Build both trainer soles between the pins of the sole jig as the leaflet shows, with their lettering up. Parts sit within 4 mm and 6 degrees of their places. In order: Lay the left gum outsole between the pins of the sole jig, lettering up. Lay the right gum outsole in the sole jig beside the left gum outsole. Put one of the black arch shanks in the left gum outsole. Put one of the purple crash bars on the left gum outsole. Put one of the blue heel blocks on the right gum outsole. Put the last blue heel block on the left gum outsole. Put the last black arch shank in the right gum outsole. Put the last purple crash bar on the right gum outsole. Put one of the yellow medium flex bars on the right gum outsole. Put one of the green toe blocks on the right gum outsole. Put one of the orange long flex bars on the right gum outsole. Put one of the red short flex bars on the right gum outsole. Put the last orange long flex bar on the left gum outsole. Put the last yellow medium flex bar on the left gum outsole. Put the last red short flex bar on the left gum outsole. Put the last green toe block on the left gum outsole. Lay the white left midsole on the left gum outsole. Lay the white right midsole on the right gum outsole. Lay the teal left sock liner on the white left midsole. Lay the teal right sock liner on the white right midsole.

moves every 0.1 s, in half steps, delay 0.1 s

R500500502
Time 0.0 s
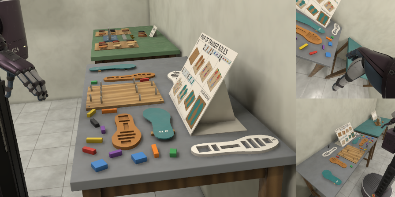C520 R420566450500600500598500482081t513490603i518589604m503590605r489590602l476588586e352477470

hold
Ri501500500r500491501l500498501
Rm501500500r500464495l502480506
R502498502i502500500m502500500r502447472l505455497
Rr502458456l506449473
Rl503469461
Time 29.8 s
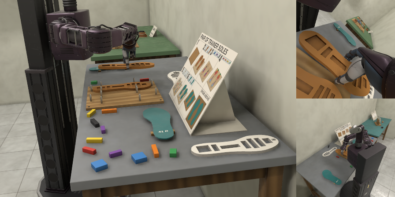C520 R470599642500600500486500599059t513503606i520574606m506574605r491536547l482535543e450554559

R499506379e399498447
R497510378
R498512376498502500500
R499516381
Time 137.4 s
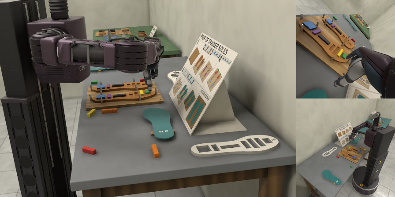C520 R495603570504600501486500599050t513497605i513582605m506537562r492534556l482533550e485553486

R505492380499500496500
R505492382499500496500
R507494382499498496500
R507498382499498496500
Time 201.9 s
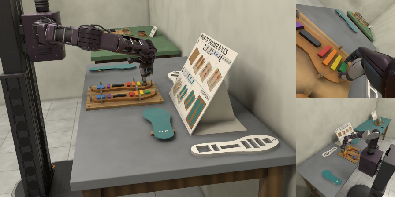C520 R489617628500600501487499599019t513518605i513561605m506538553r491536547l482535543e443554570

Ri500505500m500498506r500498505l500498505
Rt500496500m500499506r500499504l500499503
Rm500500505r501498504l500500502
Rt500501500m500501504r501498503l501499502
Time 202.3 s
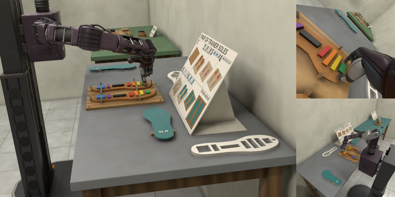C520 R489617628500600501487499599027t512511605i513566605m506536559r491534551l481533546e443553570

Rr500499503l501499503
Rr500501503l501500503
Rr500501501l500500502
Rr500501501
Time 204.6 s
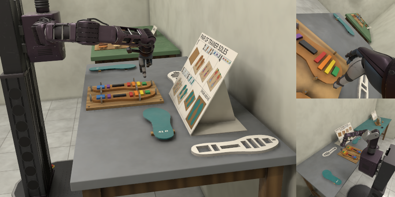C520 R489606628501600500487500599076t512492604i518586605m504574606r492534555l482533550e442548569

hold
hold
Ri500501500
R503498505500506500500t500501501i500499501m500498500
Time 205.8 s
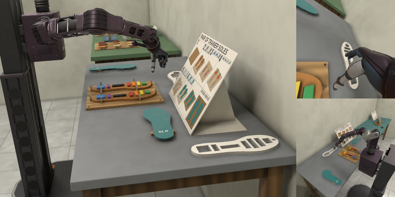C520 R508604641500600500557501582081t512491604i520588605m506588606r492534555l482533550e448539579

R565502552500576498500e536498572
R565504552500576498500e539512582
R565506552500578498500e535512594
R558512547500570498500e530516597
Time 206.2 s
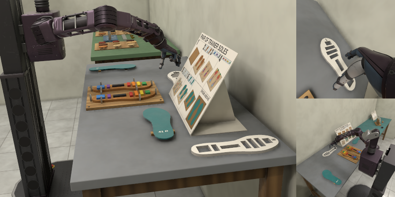C520 R522605652499600500592501539081t512491604i520588605m506587606r492534555l482533550e456538594

R541518534498552498500e522518584
R525522522498532498500
R511512510498516498500
hold
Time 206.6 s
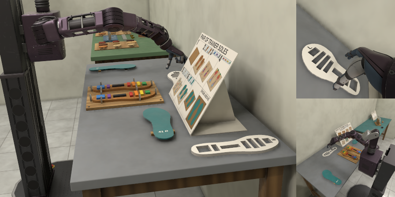C520 R530609658499600500600501507081t512491604i520588605m506587606r492534555l482533550e461542611

hold
hold
R498514502
R498530502
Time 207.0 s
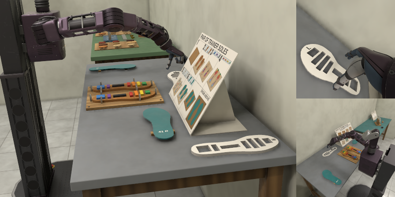C520 R530609658500600500600500506081t512491604i520588605m506587606r492534555l482533550e461542612

R498546502
R497554504
R497548504
R498536502
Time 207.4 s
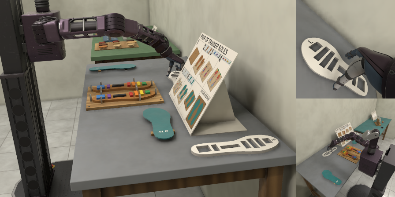C520 R530619658500600500600500506081t512491604i520588605m506587606r492534555l482533550e462548613

R498518502
hold
hold
Rt500505501i500495501m500496500
Ri500494501
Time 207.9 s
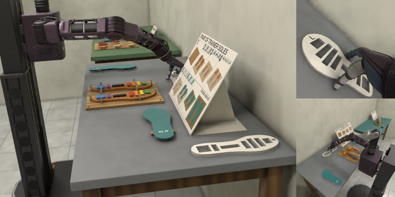C520 R530623658500600500600500506081t512491604i520588605m506588605r492534555l482533550e462551614

Ri500495500m500495500
Ri500497499m500495500
Ri500497499m500495500
Ri500495500m500494500
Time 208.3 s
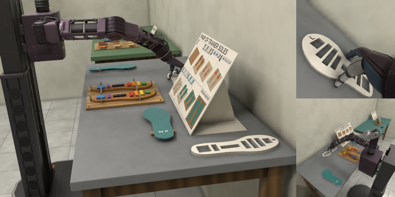C520 R531623658500600500600500506075t512496604i520581605m505585605r492534555l482533550e462551614

Rt500495499i500493501m500494501
Ri500493501m500494501
Ri500499500m500494500
Ri500502500m500495500
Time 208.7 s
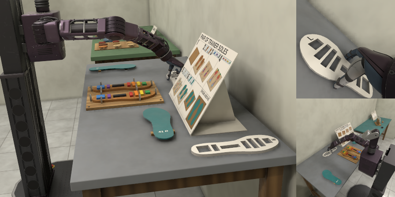C520 R531623658500600500600500506073t512492604i520575606m505581605r492534555l482533550e462551614

Rm500495500
Rm500495500
Rm500495500
Ri500501499m500495500
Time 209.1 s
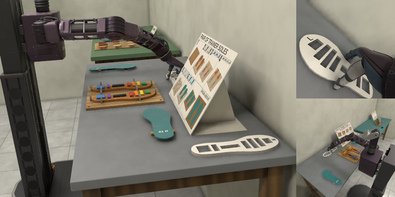C520 R530623659500600500600500506072t512491604i520576606m505576605r492534555l482533550e462551614

Rm500495500
Ri500501500m500495500
Rt500504501i500498500m500500501
Rt500513503i500494501m500497500r500500499l500500499
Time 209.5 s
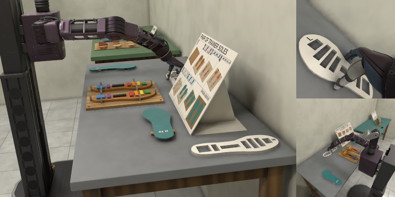C520 R530623658500600500600500506072t512491604i520577605m506572605r492534555l482533550e462551614

Rt500521503i499490500m500493499r500500497l501500498
Rt501524503i499489500m500489499
Rm500488498r500500498l501501498
Rt501522502m499487498r500500498l501500498
Rr500500498l500500498
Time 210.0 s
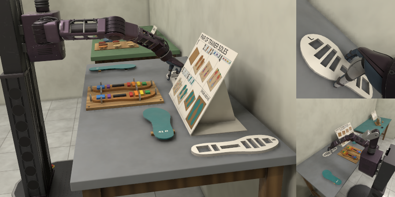C520 R530623658500600500600500506066t512495605i520573605m506573605r492534552l483533547e462551614

Rt500522502r500500498l500500498
hold
R498498500r500500498l500500498
R498482500
R498462502e499472496
R498434502r499501498l500501499e497454493
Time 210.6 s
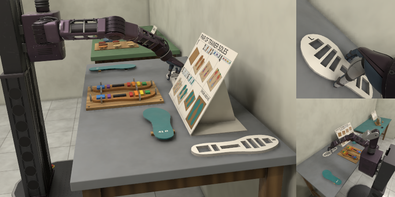C520 R530622658500600500600500506065t512495605i519573605m505573605r492534549l482533544e462551614

R498416502
R498418502
R498432502
R500460502
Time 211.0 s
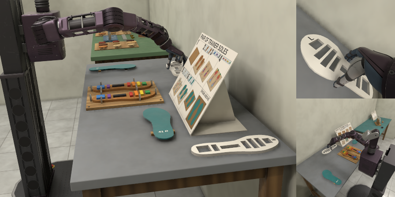C520 R530606658500600500600500506065t512495605i519573605m505573605r491535548l482534543e461541612

Rt499521502r500501499l500501500
hold
R498498502
hold
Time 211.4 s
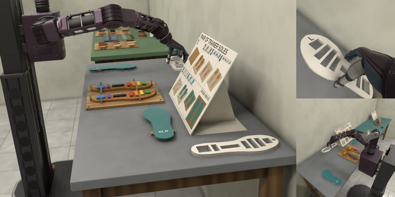C520 R530601658500600500600500506065t512495605i519573605m505573605r491535547l482535543e460539611

hold
hold
R496498501
hold
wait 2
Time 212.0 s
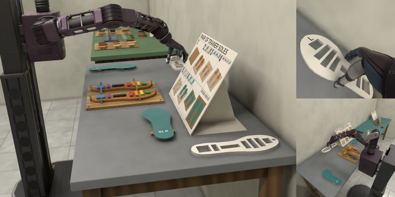C520 R530601658500600500600500506065t512495605i519573605m505573605r491536547l482535543e460538611

B498502498
B493508492
B486518484
B478528476
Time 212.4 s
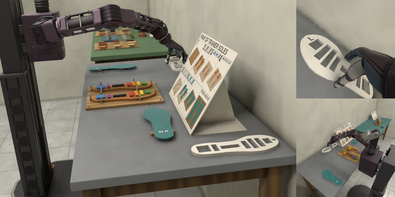C520 R528602657500600500600500504065t512495605i519573605m505573605r491536547l482535543e458538611

B472537468
B468543462
B465548458
B462551456
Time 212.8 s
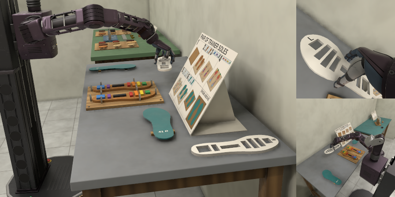C520 R512601656500600500600500494065t512495605i519573605m505573605r491536547l482535543e441538616

B462551456
B462550456
B464547458
B469541464
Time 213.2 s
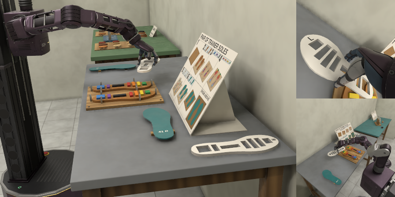C520 R492601656500600500598500481065t512495605i519573605m505573605r491536547l482535543e415539626

B474535470
B480527476
B487517484
B494508493
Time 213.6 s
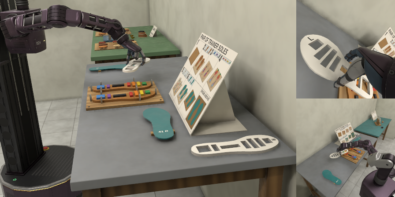C520 R479601658500600500596500472065t512495605i519573605m505573605r491536547l482535543e398539635

hold
hold
R500500500
hold
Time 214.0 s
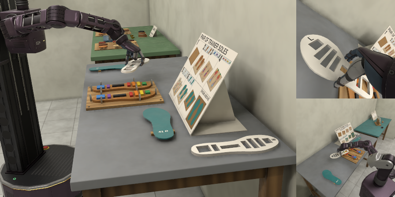C520 R478601657500600500596500472065t512495605i519573605m505573605r491536547l482535543e396539637

hold
R493496491500512500500
R489496478500526500500t499520502i500490500m501488499r500501500
R481496463500542500500
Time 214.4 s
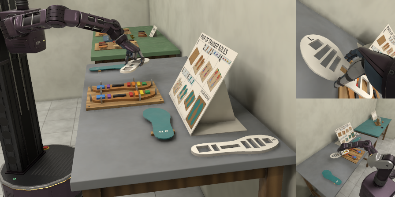C520 R478601656500600500594500466065t512495605i519573605m505573605r491536547l482535543e396538636

R475496452498554500500
R472496443498562500500
R472498439500566500500e501492504
R472500439500568500500t502520502m499487498
